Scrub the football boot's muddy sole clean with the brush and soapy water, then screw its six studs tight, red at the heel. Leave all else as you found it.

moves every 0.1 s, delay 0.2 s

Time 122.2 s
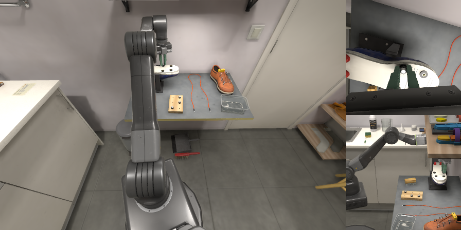C549 R486616459500600500599500516015e476552367

R499499498500555500500
R499499498500554500500
R499499498500554500500
R499499498500554500500
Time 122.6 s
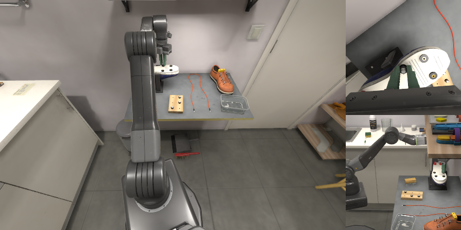C549 R486616459500600500580500439015e476552367

R499499499500554500500
R499499499500554500500
R499499499500554500500
R499499498501554500500
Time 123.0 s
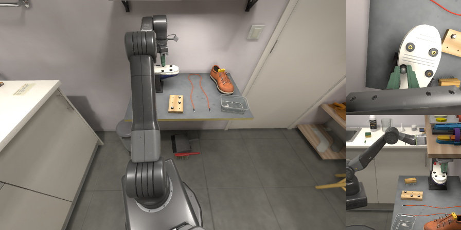C549 R486616459500600500512500401015e476552367

R499499498501554500500
R499499499500553500500
R499500499500537500500
R499499499500515500500
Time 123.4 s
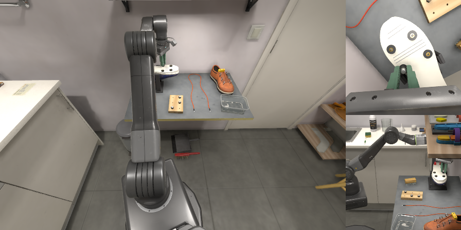C549 R486616459500600500437500422015e476552367

hold
hold
R500499499500500500510
hold
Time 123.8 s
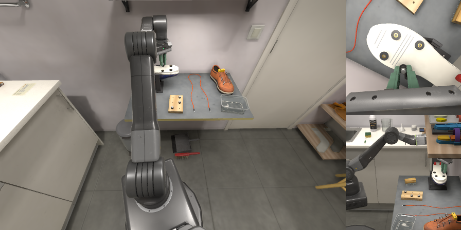C549 R486616459500600500421500439015e476552367

hold
hold
hold
hold
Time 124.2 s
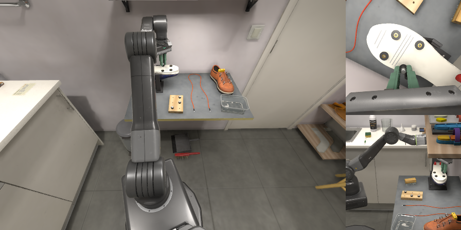C549 R486616459500600500421500439025e476552367

R499499498500492500500
R499499498500471500500
R499499499501453500500
R500499499501447500500
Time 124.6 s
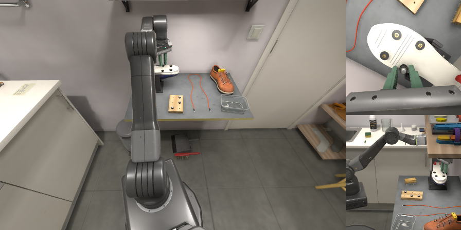C549 R486617459500600499427500431025e476552367

R500499498500446500500
R500499499500446500500
R499499499500446500500
R499499499500446500500
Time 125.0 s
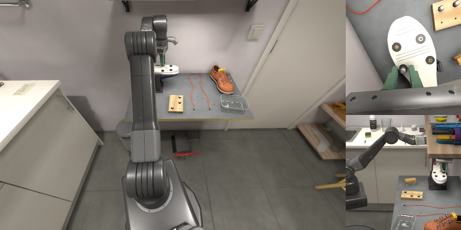C549 R486616459500600500497500400025e476552367

R499499498500446500500
R500499498500446500500
R500499499500445500500
R500499499500445500500
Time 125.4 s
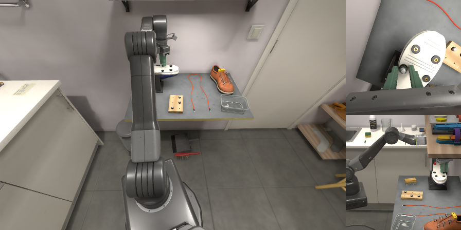C549 R485616459500600500570500428025e476552367

R499499499500446500500
R499499498500446500500
R500499498500446500500
R500499499501446500500
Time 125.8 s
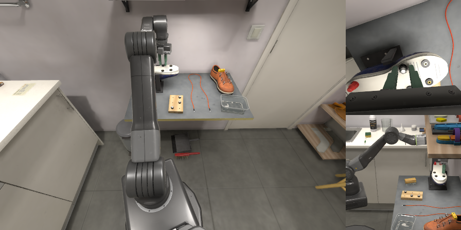C549 R485616459500600500600500501025e476552367

R500499499501446500500
R499499499500446500500
R499499499500446500500
R500499499500446500500
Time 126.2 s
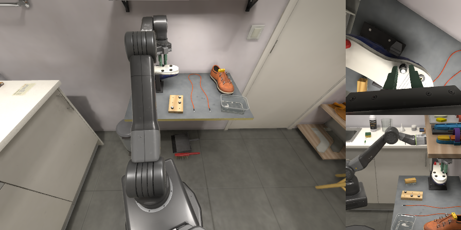C549 R486616459500600500568500573025e476552367

R500499498500446500500
R500499498500446500500
R499499498501445500500
R499499499501445500500
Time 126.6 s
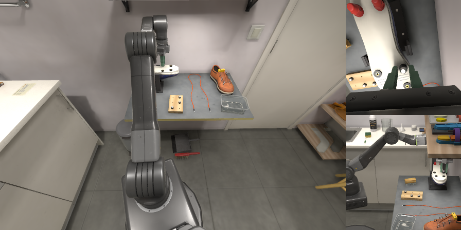C549 R486617459500600499495501600025e476553367

R500499499500446500500
R500499499500446500500
R500499499500454500500
R499498498500475500500
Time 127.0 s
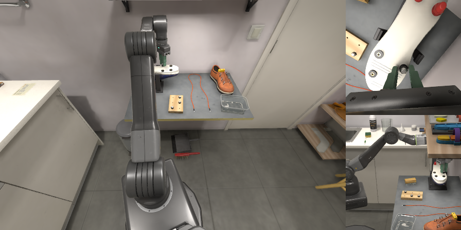C549 R486617459500600499424500565025e476553367

hold
R500499499501499500500
R500499499501500500475
hold
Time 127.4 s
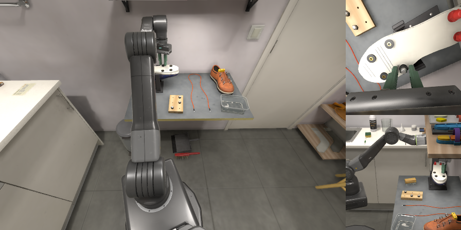C549 R485616459500600499407500538025e476552367

hold
hold
hold
hold
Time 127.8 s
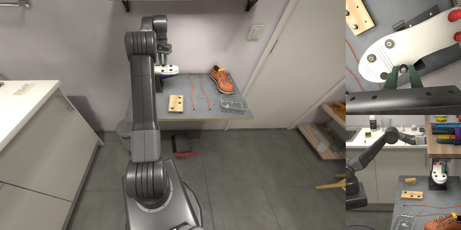C549 R486616459500600500407500538016e476552367

R500499499500508500500
R500499499500529500500
R500499499500547500500
R499499499500553500500
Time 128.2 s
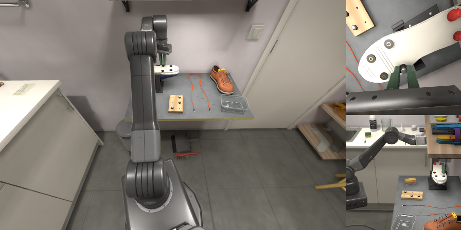C549 R486616459500600500412500547015e476552367

R499499499500554500500
R499500498500554500500
R500500498500554500500
R500499498500554500500
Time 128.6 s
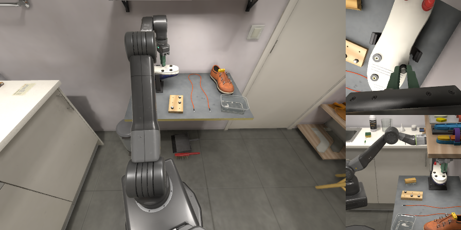C549 R486616459500600500471500596015e476552367

R500499498500555500500
R499500498500555500500
R499500499500554500500
R499499499500554500500
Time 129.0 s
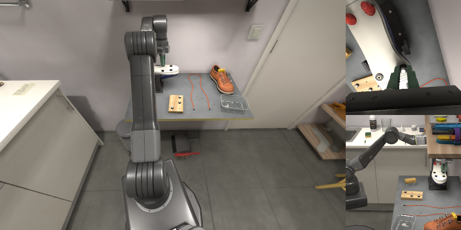C549 R486616459500600500549500587015e476552367

R499499499500554500500
R499499498500554500500
R499499498500554500500
R499499498500554500500
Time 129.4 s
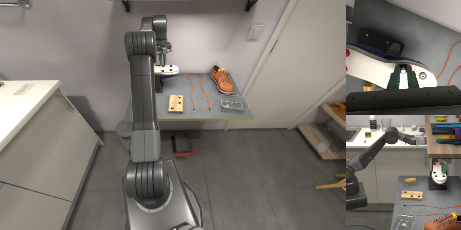C549 R486616459500600500597500526015e475552367

R499499499500554500500
R499499499500554500500
R499500498501555500500
R500499498501555500500
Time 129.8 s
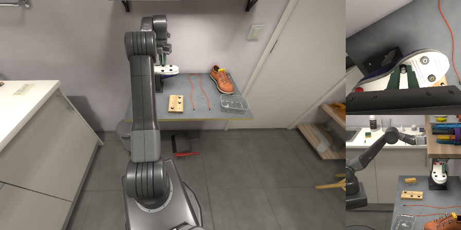C549 R485616459500600500586500448015e475552367

R499500498500554500500
R499500499500554500500
R499500499500554500500
R499499499500554500500
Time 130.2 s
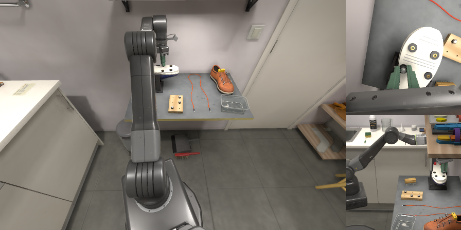C549 R486616459500600500522500402015e476552367

R499499499500554500500
R499499499501554500500
R500499498501546500500
R500499498500526500500
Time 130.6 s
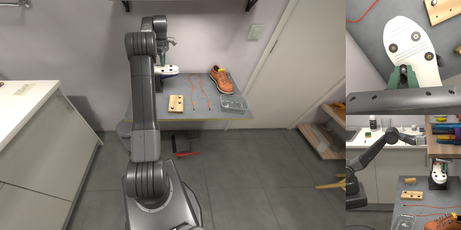C549 R485617459500600500445500417015e475552367

hold
hold
R499499499500500500510
hold
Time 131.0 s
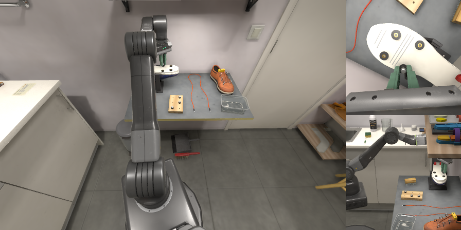C549 R486617459500600500421500439015e476552367

hold
hold
R500499499500498500500
R500499498500482500500
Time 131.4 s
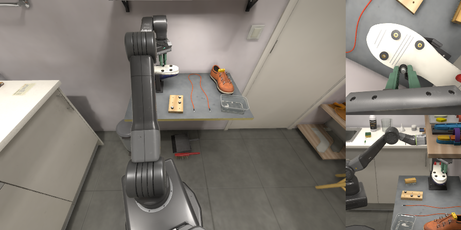C549 R485617459500600500421500439025e476552367

R500499498501461500500
R500499499501449500500
R500499499500446500500
R499500499500446500500
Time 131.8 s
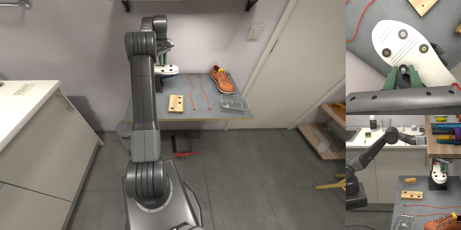C549 R486617459500600500449500414025e476552367

R499499499500446500500
R499499498500445500500
R500499498500445500500
R500499499500446500500
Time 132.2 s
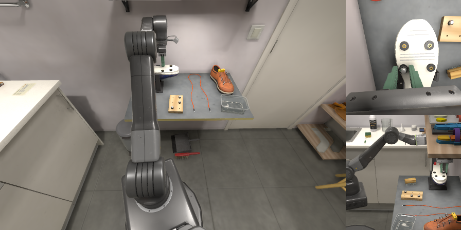C549 R485617459500600500527500404025e476552367

R500499499500446500500
R499499499500446500500
R499499498500446500500
R500499498500446500500
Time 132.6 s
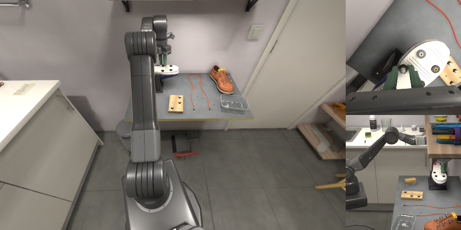C549 R486617459500600500588500453025e476552367

R500499499500446500500
R500499499500446500500
R499499499500446500500
R499499498501446500500
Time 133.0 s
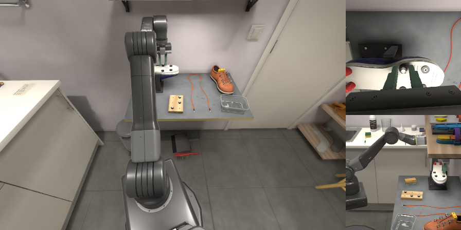C549 R486617459500600500595500531025e476553367

R499499498501445500500
R500498499500445500500
R500499499500446500500
R500500499500446500500
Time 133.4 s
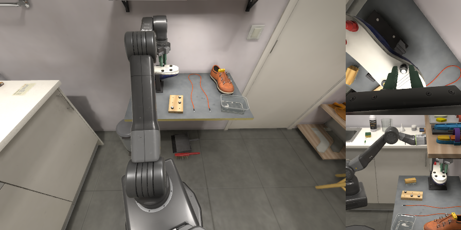C549 R485617459500600500543500590025e476552367

R500499498500446500500
R499499499500446500500
R499499499501446500500
R500499499501446500500
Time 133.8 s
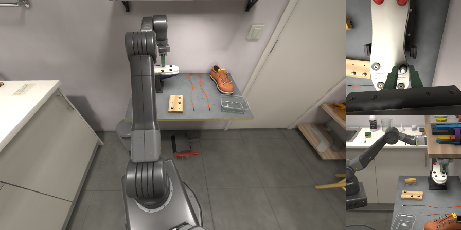C549 R486617459500600499465501594025e476553367

R500498498500447500500
R500499499500464500500
R499499499500485500500
hold
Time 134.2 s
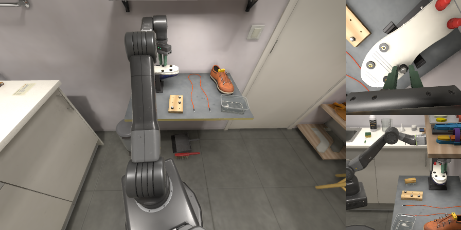C549 R486617459500600500410500543025e476552367

R499499498500500500475
hold
R500499499
hold
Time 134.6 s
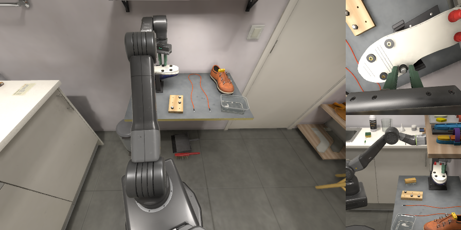C549 R485617459500600499407500538025e476552367

R500499499500502500500
R500499499500518500500
R500499499501539500500
R500499499501551500500
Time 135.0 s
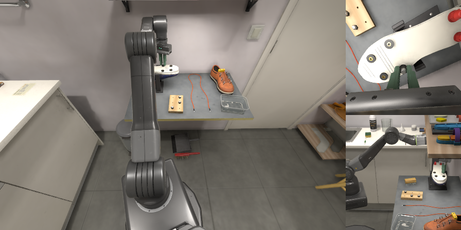C549 R485617459500600499409500541015e476553368

R500499499500554500500
R500499499500555500500
R500499498500555500500
R500499498500554500500
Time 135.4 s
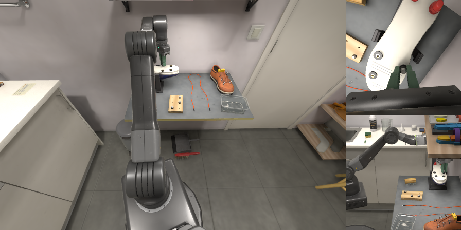C549 R486617459500600500461500592015e476552367

R500499498500554500500
R500499498500555500500
R500499498499555500500
R500499498499554500500
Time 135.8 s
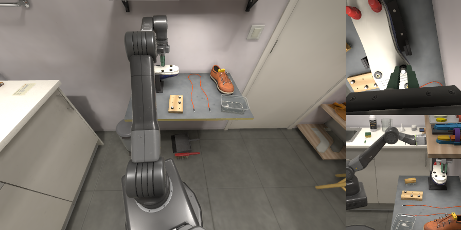C549 R486617459500600500540500592015e476552367

R499499498500554500500
R499499498500554500500
R499499498500554500500
R499499498500555500500
